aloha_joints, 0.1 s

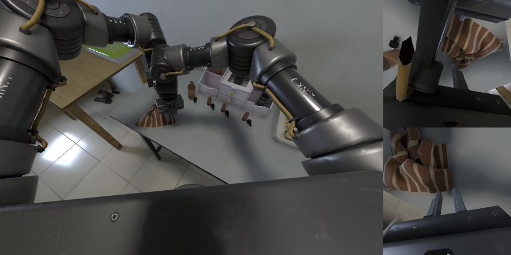R joints 96 -8 -107 79 -71 10 162, 504 57 46, 0 5 -100, 27 -96 -4, 26. L joints 108 0 -130 68 -59 34 -7, 613 92 96, -5 -1 -100, -23 97 0, 26. Torso joints 623. Base. Head -5 58. Camera 119 -6 555, 53 -5 -85, -9 -100 0
[1.887, -0.002, -2.266, 1.182, -1.032, 0.599, -0.120, 0.24, 1.682, -0.146, -1.871, 1.372, -1.234, 0.171, 2.832, 0.24, 0.623, 0.000, 0.000, 0.000, -0.089, 1.011]

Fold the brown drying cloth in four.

[1.865, 0.005, -2.219, 1.149, -1.093, 0.576, -0.168, 0.24, 1.660, -0.148, -1.885, 1.344, -1.214, 0.172, 2.795, 0.24, 0.623, 0.000, 0.000, 0.000, -0.090, 1.010]
